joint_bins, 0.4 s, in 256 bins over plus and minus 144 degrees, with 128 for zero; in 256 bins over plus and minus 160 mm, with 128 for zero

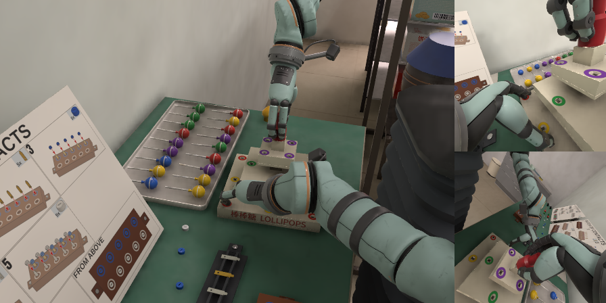R joints 62 56 -83 118 76 -43 17, 360 -75 950, -1 0 -100, 27 96 0, 21, tips 13 24 104, 20 56 105, 5 58 105. L joints 22 28 -54 96 31 -42 72, 399 5 834, -8 -54 -84, -98 20 -4, 81, tips 14 7 102, 20 -88 105, 5 -90 105. Torso joints 356. Base. Camera 403 713 1398, 6 -84 -54, -100 -8 2

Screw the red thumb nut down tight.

115 120 139 136 106 91 190 7 129 138 124 128 122 127 128 123 126 128 128 128 128 128 128 128 253 128 128 128 128 128 128 128 128 128 128 128 128 128
